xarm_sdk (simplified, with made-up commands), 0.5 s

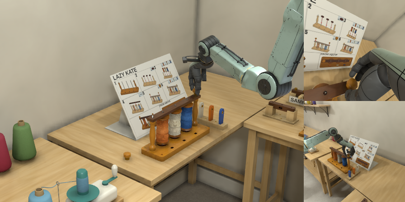R 644 -41 200, -1 0 -100, 88 -48 -1, 34, tips 19 30 149, 31 82 150, 8 83 150, -14 48 79. Base. Camera -879 1332 1013, 74 -55 -39, -59 -80 1
arm.set_servo_cartesian([643.7, -41.3, 199.8, -179.5, 0.4, 61.3])
arm.set_gripper_position(247)
arm.move_thumb(19.5, 29.7, 148.8)
arm.move_index(30.8, 81.9, 150.2)
arm.move_middle(8.1, 82.8, 150.0)
arm.move_ring(-13.5, 48.1, 78.7)
base.move(0.0, 0.0, 0.0)

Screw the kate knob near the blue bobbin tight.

arm.set_servo_cartesian([643.3, -41.4, 199.2, -179.8, 0.2, 95.6])
arm.set_gripper_position(246)
arm.move_thumb(19.4, 29.4, 148.7)
arm.move_index(30.3, 81.8, 150.2)
arm.move_middle(8.1, 83.4, 150.0)
arm.move_ring(-13.5, 48.2, 79.4)
base.move(-0.2, 0.0, 0.0)
